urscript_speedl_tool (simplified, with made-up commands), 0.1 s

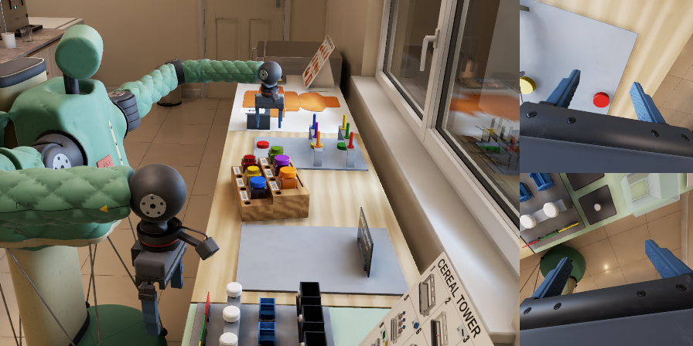R -148 568 686, 0 100 0, -17 0 -99, 110. L 47 699 1927, 0 100 0, -100 0 -2, 76. Base. Camera 860, 1 43 90, 100 -2 0

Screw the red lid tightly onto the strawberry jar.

right: speedl(in_tool([0.000, 0.000, 0.000, 0.00, 0.00, 0.00]), a=5)
right: rq_move(0)
left: speedl(in_tool([-0.217, -0.006, 0.056, -0.01, 0.01, -1.20]), a=5)
left: rq_move(80)
set_base([0.000, 0.000, 0.00])
